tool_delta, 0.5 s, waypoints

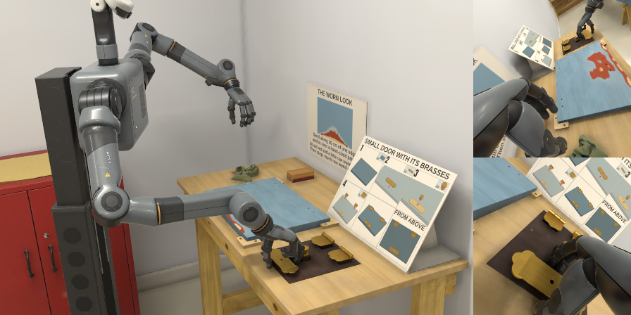R 89 785 1340, 2 100 1, 93 -2 37, 61, tips 17 8 124, 27 85 125, 6 86 125, -13 40 67. L -21 557 2032, -6 100 -5, -67 0 74, 41, tips 17 -18 123, 26 -75 125, 6 -75 125, -15 -75 121. Camera 803, -2 33 94, 100 5 0

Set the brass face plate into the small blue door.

R500499493500500500499t500501500i500500500m500500500r500500500 L500500500500500500499t500500500i500500500m500500500r500500500
